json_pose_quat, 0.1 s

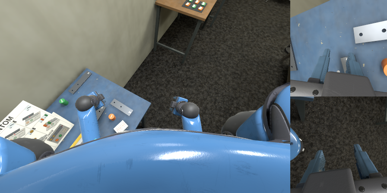R 328 -216 123, 48 0 -88, 80 -40 44, 61. L 417 233 117, 48 -2 -88, -79 -46 -42, 36. Base. Head -7 66. Camera 88 -7 821, 41 -5 -91, -12 -99 0
{"right": {"position": [0.328, -0.216, 0.123], "rotation": [0.134, 0.812, 0.529, 0.207], "gripper": 0.061}, "left": {"position": [0.417, 0.233, 0.117], "rotation": [0.120, -0.826, 0.507, -0.215], "gripper": 0.036}, "base": [0.000, 0.000, 0.000], "head": [-0.119, 1.150]}

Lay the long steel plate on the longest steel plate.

{"left": {"position": [0.451, 0.262, 0.107], "rotation": [0.090, -0.842, 0.480, -0.228], "gripper": 0.068}, "base": [0.000, 0.000, -0.001], "head": [-0.121, 1.149]}
